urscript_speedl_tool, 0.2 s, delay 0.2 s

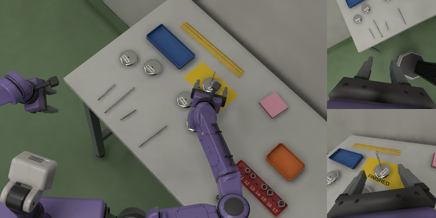R 232 1718 854, 23 55 80, 96 0 -28, 90. L -294 1549 714, 36 91 22, 14 19 -97, 49. Camera 2643, 3 91 41, 100 -4 0

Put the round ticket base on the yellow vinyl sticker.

speedl(in_tool([0.011, -0.002, -0.033, 0.02, -0.07, -0.03]), a=5) # right
rq_move(12) # right
speedl(in_tool([0.000, 0.000, 0.000, 0.00, 0.00, 0.00]), a=5) # left
rq_move(122) # left
